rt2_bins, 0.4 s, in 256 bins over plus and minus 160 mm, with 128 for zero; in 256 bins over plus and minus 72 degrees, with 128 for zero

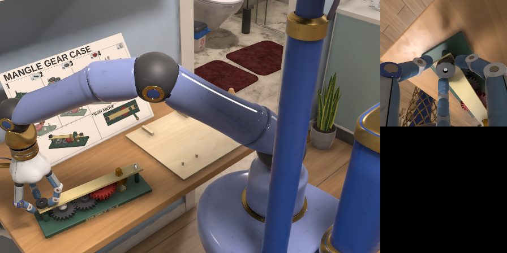R 433 435 85, 0 0 -100, 35 -94 0, 37, tips 0 -26 147, 23 14 147, -23 13 147. Base. Camera -393 658 843, 62 -53 -58, -66 -75 -1

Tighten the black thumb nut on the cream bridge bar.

0 128 128 128 128 128 215 197 128 130 128 126 127 128 130 126 128 128 128 128
